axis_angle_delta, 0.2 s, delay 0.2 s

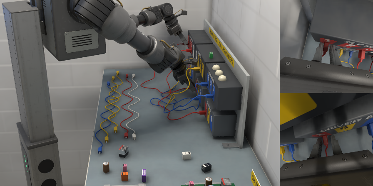R 655 45 56, 56 -6 -83, -43 -88 -22, 27. L 787 324 191, 51 -22 -83, -43 -90 -2, 20. Base. Camera -352 -1419 813, 40 82 -41, 89 -45 -2

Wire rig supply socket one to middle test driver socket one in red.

right position: -0.1 0.4 0.0; rotation: -0.14 -0.97 0.21 0.6; gripper: 3.7
left position: -0.1 0.3 -0.2; rotation: -0.29 -0.95 -0.09 0.8; gripper: 3.7
base: 0.0 0.0 -0.1
